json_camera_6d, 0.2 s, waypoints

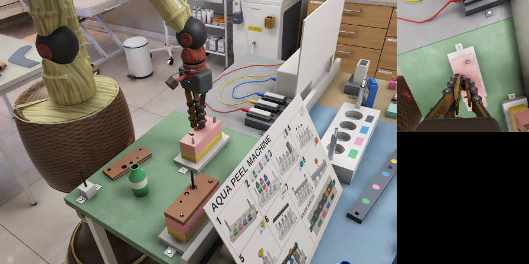R 3 -32 1023, 7 80 60, 65 42 -64, 12. Base. Camera 1569, -7 -80 -60
{"arm": {"position": [0.003, -0.032, 1.023], "rotation": [0.757, -0.434, 0.488, 0.649, 0.418, -0.636], "gripper": 0.012}, "base": [0.000, 0.000, 0.000]}

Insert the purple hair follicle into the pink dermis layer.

{"arm": {"position": [0.002, -0.032, 1.024], "rotation": [0.757, -0.434, 0.488, 0.649, 0.418, -0.636], "gripper": 0.022}, "base": [0.000, 0.000, 0.000]}
